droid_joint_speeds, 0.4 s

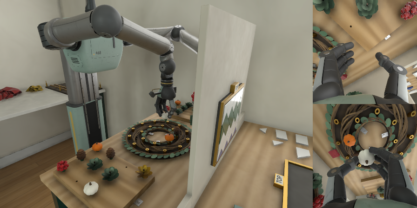R joints 99 7 -112 89 -70 9 11, 521 -2 126, 0 0 -100, -94 34 0, 36, tips 0 -23 144, 23 18 145, 0 31 147, -23 19 145. L joints 98 33 -118 75 -67 12 -9, 623 271 106, 1 -1 -100, 79 61 0, 54, tips 0 36 145, 23 -35 146, 0 -36 147, -23 -35 146. Torso joints 817. Base. Camera 893 -709 470, -49 80 -34, 85 52 0

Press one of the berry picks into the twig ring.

[-0.04, -0.49, -0.05, -0.51, 0.03, 0.16, 0.02, 0.83, 0.000, 0.000, 0.000, 0.000, 0.000, 0.000, 0.000, 0.000, 0.000, 0.000, 0.000, 0.000, -0.05, 0.18, -0.03, -0.46, -0.04, 0.13, 0.05, 0.57, 0.000, 0.000, 0.000, 0.000, 0.000, 0.000, 0.000, 0.000, 0.000, 0.000, 0.000, 0.000, -0.002, 0.000, 0.000, 0.000]
